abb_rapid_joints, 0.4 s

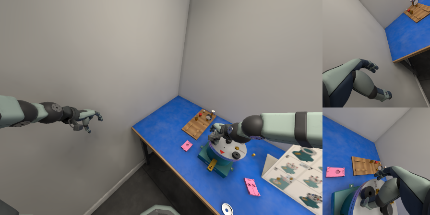R joints 149 34 20 129 35 15 -12, 473 -243 1010, 0 -1 -100, 100 -6 0, 65, tips 13 0 104, 20 78 106, 6 78 106, -8 34 56. L joints 169 19 -31 122 -16 -11 -40, 445 362 1080, 0 1 -100, -98 18 0, 64, tips 12 -1 105, 20 -78 105, 5 -78 106, -9 -34 55. Torso joints 762. Base. Camera 137 7 1502, 74 6 -67, 8 -100 0
T_ROB_R: MoveAbsJ [149.4,33.6,20.2,128.7,35.0,15.2,-12.2], vmax, fine, tool0;
T_ROB_R: g_MoveTo 65.0;
T_ROB_R: Set_thumb [12.7,0.2,104.4];
T_ROB_R: Set_index [20.1,77.9,105.7];
T_ROB_R: Set_middle [5.5,77.8,105.5];
T_ROB_R: Set_ring [-8.1,33.9,55.6];
T_ROB_L: MoveAbsJ [168.8,18.8,-30.5,121.7,-16.1,-11.3,-39.9], vmax, fine, tool0;
T_ROB_L: g_MoveTo 64.1;
T_ROB_L: Set_thumb [12.5,-1.0,104.7];
T_ROB_L: Set_index [19.9,-77.6,105.5];
T_ROB_L: Set_middle [5.0,-77.9,105.6];
T_ROB_L: Set_ring [-8.7,-33.9,54.9];
Set_torso [762.1];
Set_base [0.0,0.0,0.0];

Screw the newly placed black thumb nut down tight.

T_ROB_R: MoveAbsJ [146.3,30.5,22.3,124.6,34.6,13.5,-10.9], vmax, fine, tool0;
T_ROB_R: g_MoveTo 54.9;
T_ROB_R: Set_thumb [12.4,2.3,104.8];
T_ROB_R: Set_index [20.0,78.1,105.7];
T_ROB_R: Set_middle [5.5,78.0,105.5];
T_ROB_R: Set_ring [-7.9,33.7,55.0];
T_ROB_L: MoveAbsJ [168.5,18.8,-30.3,121.5,-16.1,-11.3,-39.7], vmax, fine, tool0;
T_ROB_L: g_MoveTo 64.3;
T_ROB_L: Set_thumb [12.4,-1.1,105.1];
T_ROB_L: Set_index [19.9,-77.8,105.5];
T_ROB_L: Set_middle [5.0,-78.9,105.6];
T_ROB_L: Set_ring [-8.7,-34.0,54.3];
Set_base [-0.1,0.0,0.0];
